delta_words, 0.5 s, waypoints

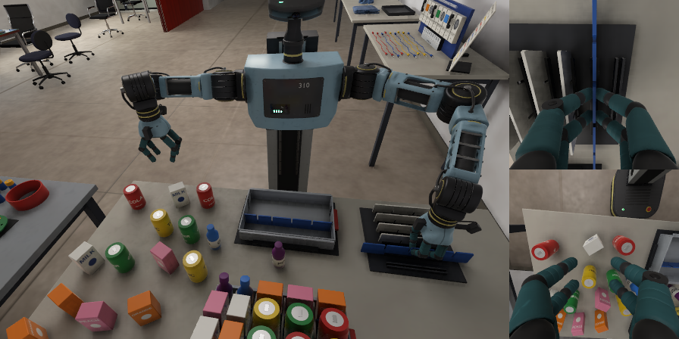R -312 472 635, 0 100 0, 100 0 -9, 45, tips 19 -30 131, 19 31 131, -19 31 131, -19 -31 131. L 418 658 387, 0 100 0, -18 0 -98, 0, tips 19 7 130, 19 -7 130, -19 -6 130, -19 7 130. Base. Camera 703, -4 66 75, 100 6 0

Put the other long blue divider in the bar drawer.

R right 0 open 1t500500500i500500500m500500500r500500500 L left 25 up 61 away 13 cw 12t500481489i500530479m500531478r500469479 B500500500
